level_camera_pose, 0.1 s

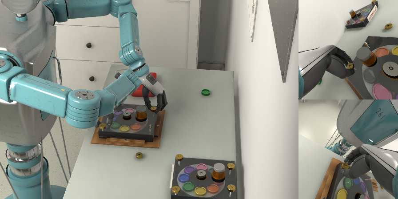R -176 1089 1424, 0 100 0, -93 0 38, 25, tips 16 27 124, 24 67 125, 7 67 125. L 7 1092 1527, -1 100 0, -87 -1 50, 16, tips 14 -32 124, 24 -63 125, 6 -62 125. Base. Camera 1150, 0 57 82, 100 1 0
R456772606500600500407500538025t500500500i500500500m500500500 L502773632499600500413499550016t500500500i500500500m500500500 B500500500

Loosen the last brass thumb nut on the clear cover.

R456772606500600500436500577027m500501500 L502773631500600500400500503001t503486496i499507498m501504498
